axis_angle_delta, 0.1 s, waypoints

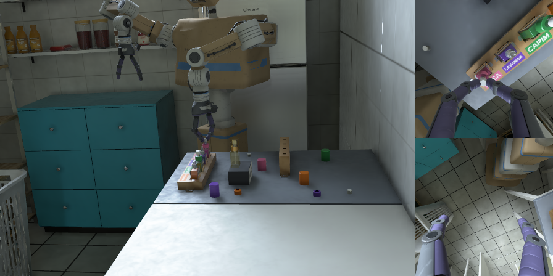R 308 -269 307, 0 0 -100, 0 100 0, 126, tips 0 -74 146, 0 74 147. L 401 222 104, -1 1 -100, 98 -20 -1, 8, tips 0 12 146, 0 -13 146. Base. Camera 1704 1317 581, -74 -61 -27, -62 78 -7

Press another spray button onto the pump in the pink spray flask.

right position: 0.0 0.0 0.0; rotation: -0.02 -1.00 0.08 0.1; thumb: 0.0 0.0 0.0; index: 0.0 0.0 0.0
left position: 0.0 0.0 0.1; rotation: -0.41 -0.91 0.00 0.6; gripper: 0.0; thumb: 0.0 -1.3 -0.7; index: 0.0 2.0 -1.0
base: 0.0 0.0 0.0
